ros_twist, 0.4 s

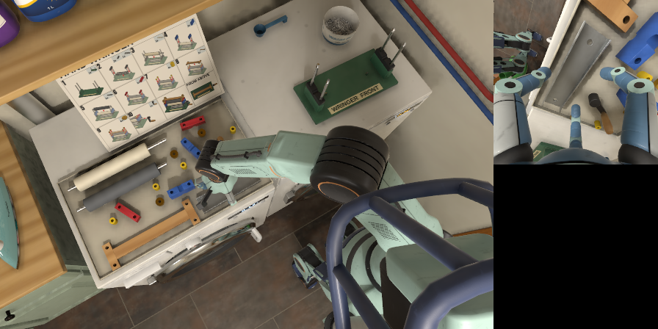R 388 288 68, 0 0 -100, 100 1 0, 84, tips 0 -50 147, 43 25 146, -43 25 147. Base. Camera 133 353 1125, 25 -14 -96, -50 -86 0

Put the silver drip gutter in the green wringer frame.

twist: {linear: {x: 0.003, y: 0.000, z: -0.055}, angular: {x: 0.00, y: 0.00, z: -0.01}}
gripper: {position: 0.083}
thumb: {thumb_x: 0.000, thumb_y: 0.000, thumb_z: 0.000}
index: {index_x: 0.000, index_y: 0.000, index_z: 0.000}
middle: {middle_x: 0.000, middle_y: 0.000, middle_z: 0.000}
cmd_vel: {linear: {x: 0.000, y: 0.000}, angular: {z: 0.000}}
